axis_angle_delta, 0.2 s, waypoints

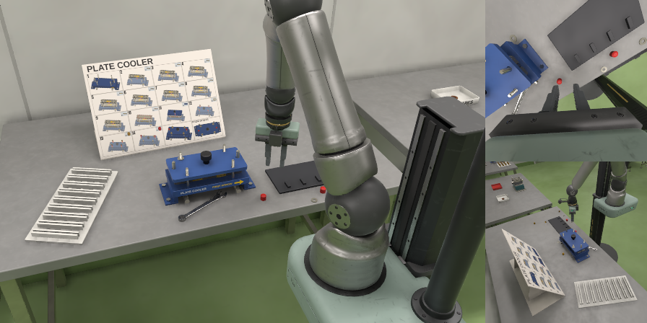R 25 -413 120, 1 0 -100, -87 50 0, 28. Camera 461 558 856, -27 -77 -57, -95 32 2

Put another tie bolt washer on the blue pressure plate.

position: -4.7 2.7 -2.1; rotation: 0.00 0.05 -1.00 5.5
